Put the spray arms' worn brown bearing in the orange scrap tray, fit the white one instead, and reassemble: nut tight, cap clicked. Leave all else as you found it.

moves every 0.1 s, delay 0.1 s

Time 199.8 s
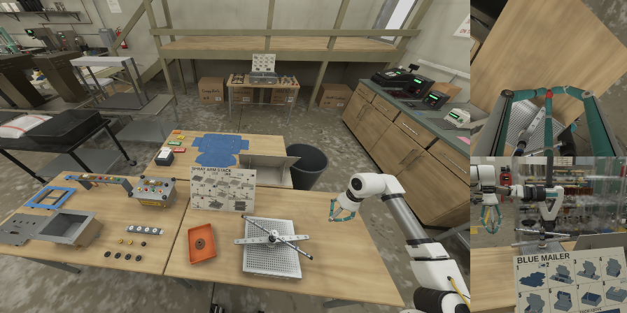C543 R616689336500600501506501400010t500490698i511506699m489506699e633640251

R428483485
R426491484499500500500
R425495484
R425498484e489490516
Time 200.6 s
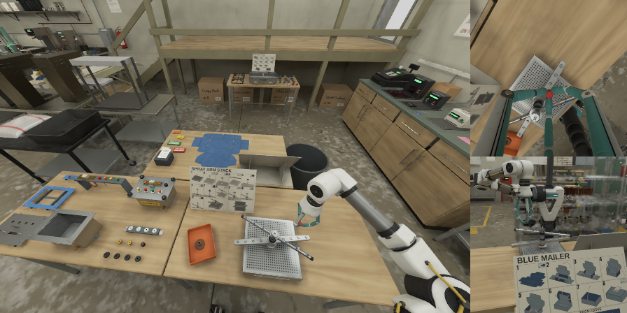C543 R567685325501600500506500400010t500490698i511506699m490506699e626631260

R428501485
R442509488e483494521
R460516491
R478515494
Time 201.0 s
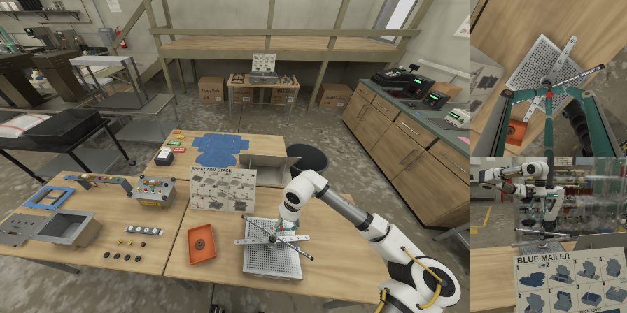C543 R551687322501600500506500400010t500490698i511506699m490506699e620628268

hold
R496503498
hold
hold
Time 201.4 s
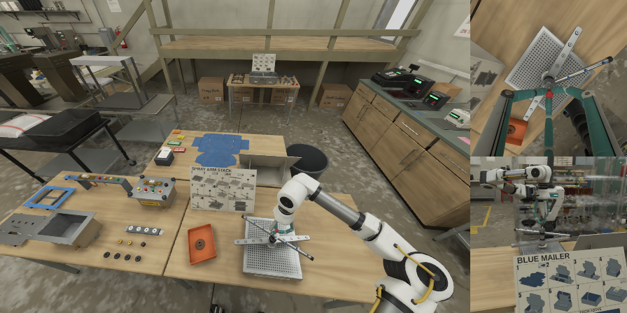C543 R548690321500600500506500400010t500490698i511506699m490506699e619629269

hold
R499504499
R498509499
R498512499
R498511499
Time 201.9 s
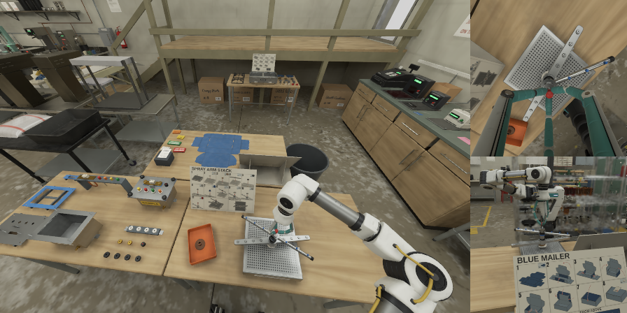C543 R548692322500600500506500400010t500490698i511506699m490506699e619630270

R498508499t500511496i482491492
R499507498
R499507499
R499507499
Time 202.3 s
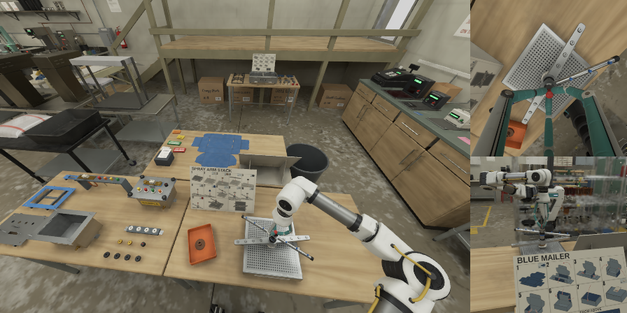C543 R548695321500600500506500400010t500490699i510506699m489506699e620631270

R498507499
R498508499
R499508499
hold
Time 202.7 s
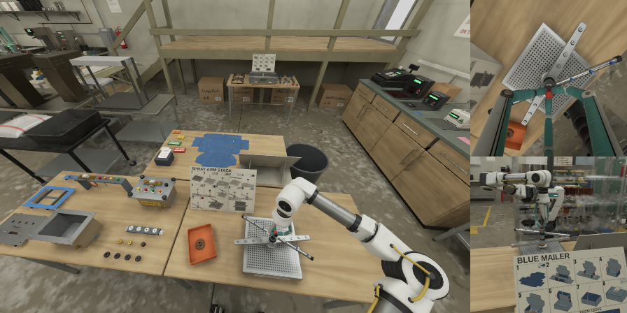C543 R548696322500600500506500400010t500490698i510506698m490506698e620632270

hold
Ri484491494m516491494
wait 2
R498502499
R498499499
R498496499
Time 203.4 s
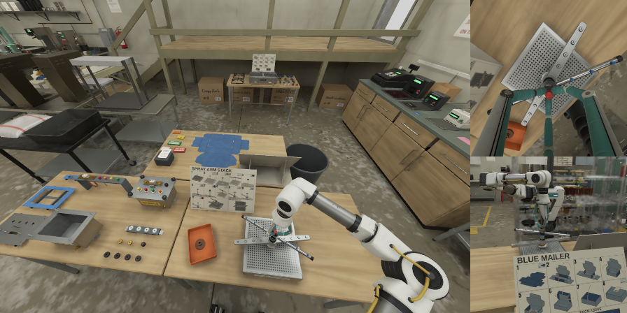C543 R548696322500600500506500400010t500490698i511506698m490506698e620632270

R499494499
hold
hold
hold
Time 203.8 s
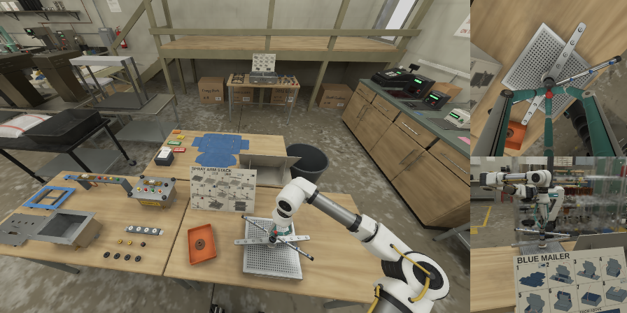C543 R548695321500600500506500400011t500489699i511506699m489506699e619632270

Rt500509497i488492495m512493495
Rt500503499i496497498m504498498
Rt500499500i501500500m499500500
Rt500499500i501501500m499501500
Rt500499500i501501500m499501500
Rt500498500i502501500m498501500
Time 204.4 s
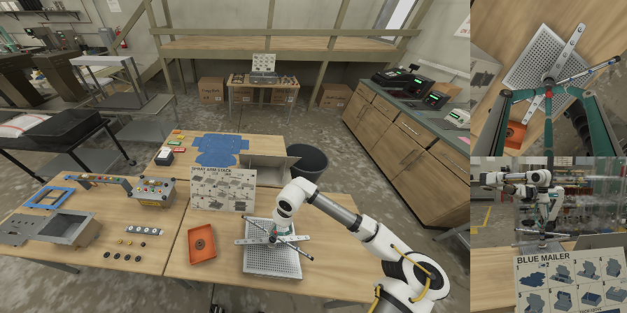C543 R548695321500600500506500400015t500487699i513507699m488507699e620632270

R498499499t500494500i505503500m495503500
Rt500488500i510506500m491506500
Rt500484500i513507500m487507500
hold
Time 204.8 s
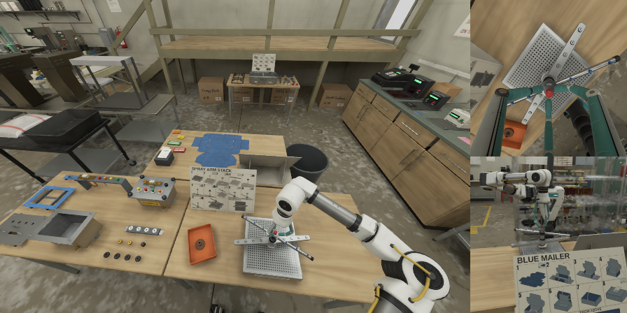C543 R548695321500600500506500400044t500472699i525514699m476514699e619632270

Rm495503500
hold
R499497499
R499486499
R499473496
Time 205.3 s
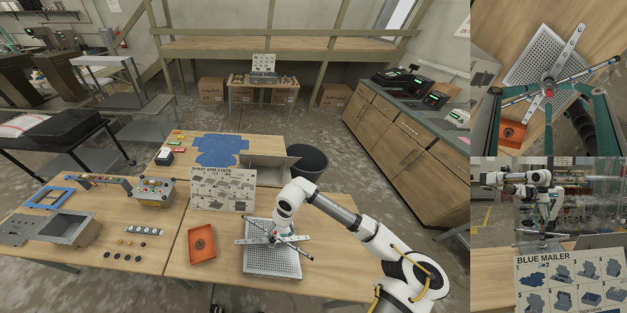C543 R548694321500600500506500400050t500469699i527515699m473515699e619631270

R497464485e501485490
R495463471
R493472454
R492483442
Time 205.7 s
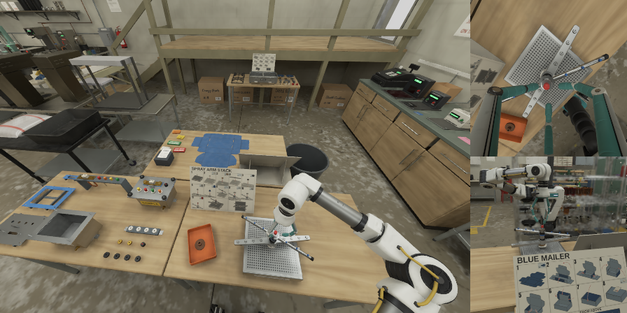C543 R547684316500600500506500400050t500469699i527515699m473515699e620626266

R491491434
R492495434e515498475
R492497441
R494498453
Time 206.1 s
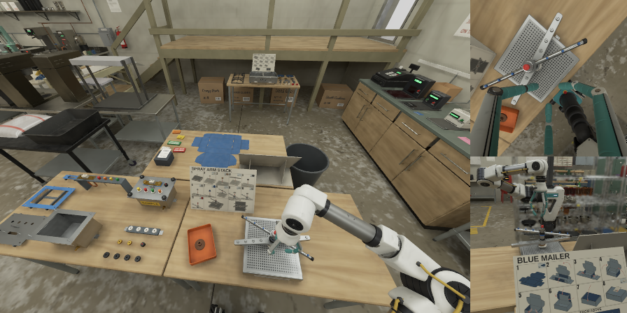C543 R545681296500600501506501400050t500469699i527515699m473516699e624625259

R495499470
hold
hold
hold
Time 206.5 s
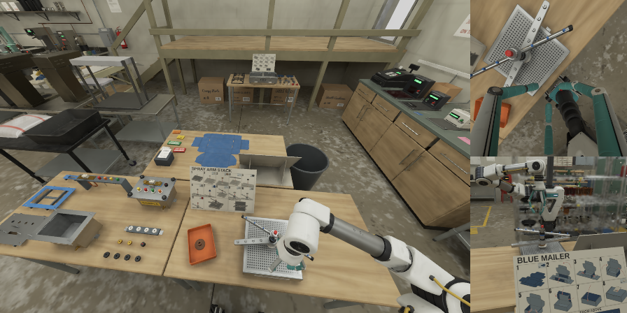C543 R544681287500600500506500400050t500469699i527515699m473516699e625624257

hold
hold
R499499499
hold
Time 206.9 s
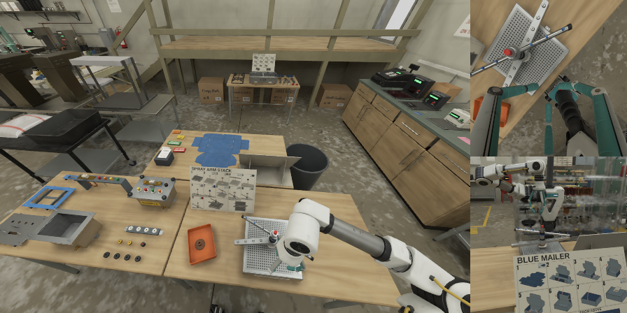C543 R544681287500600500506500400050t500469699i527515699m473516699e625624257

hold
hold
hold
hold
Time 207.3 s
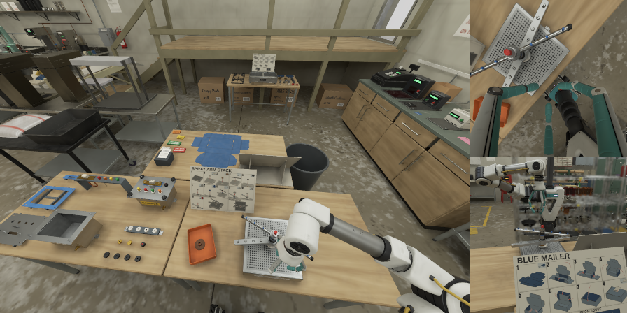C543 R544681287500600500506500400050t500469699i527515699m473516699e625624257

done
